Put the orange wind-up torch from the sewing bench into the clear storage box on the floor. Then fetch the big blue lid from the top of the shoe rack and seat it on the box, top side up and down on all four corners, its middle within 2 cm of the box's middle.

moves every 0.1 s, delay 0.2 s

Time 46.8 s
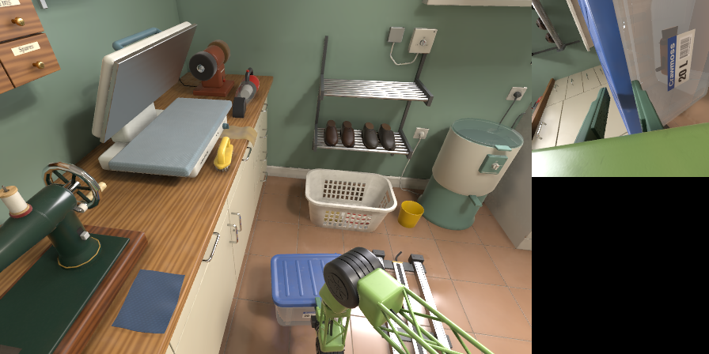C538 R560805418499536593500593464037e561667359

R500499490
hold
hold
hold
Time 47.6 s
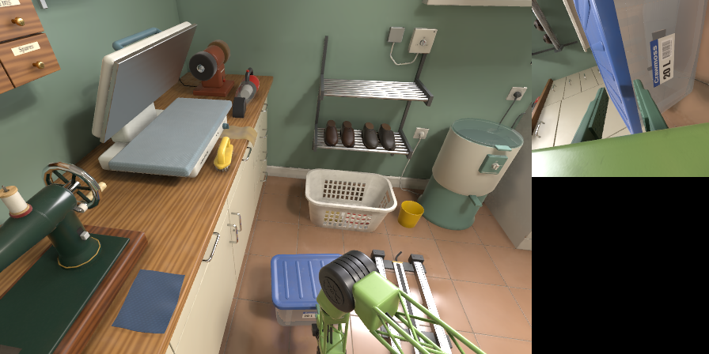C538 R560806410499537593500593463047e558668357

R499455492501501500538
R500454494
R501456496
R500461497
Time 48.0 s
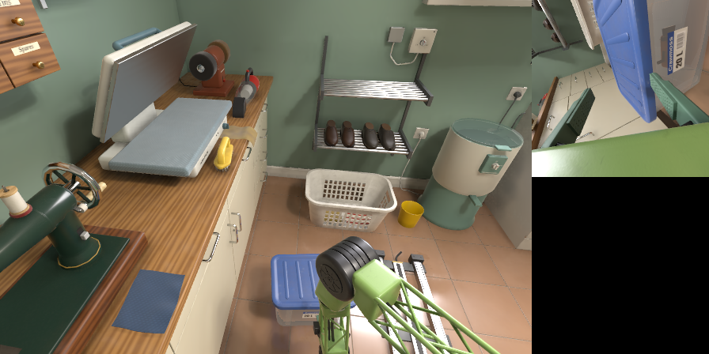C538 R560789405499537593500593463102e554653356

R500471498
R500481498
R500491499
R500497500
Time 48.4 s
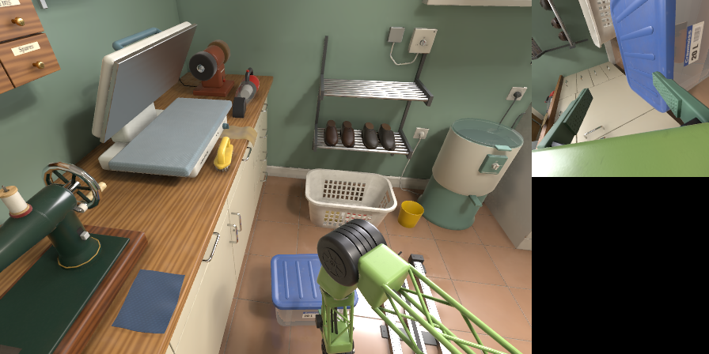C538 R560774404499537593500593463104e553637356

hold
hold
R500500500
hold
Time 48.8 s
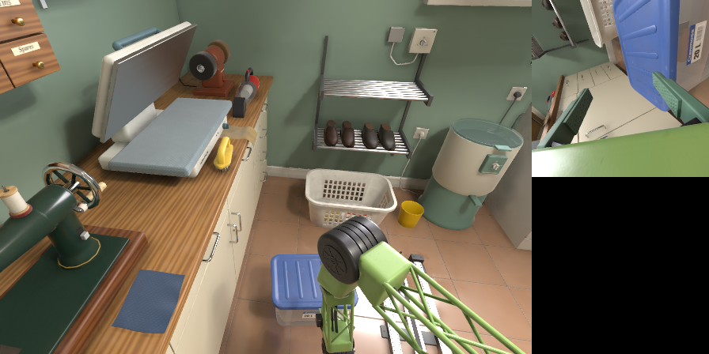C538 R560772404500537593500593463104e553634356

hold
hold
hold
hold
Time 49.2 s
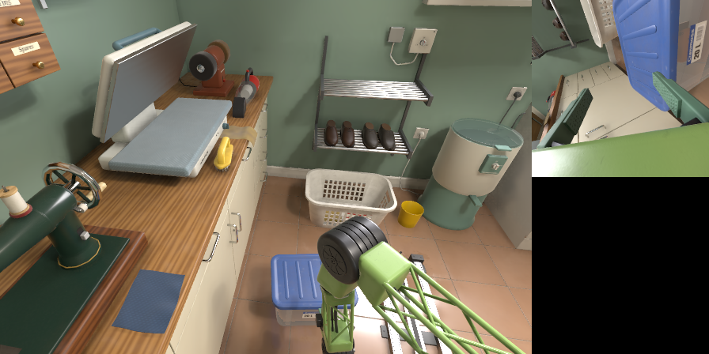C538 R560772404500537593500593463104e553634356

done
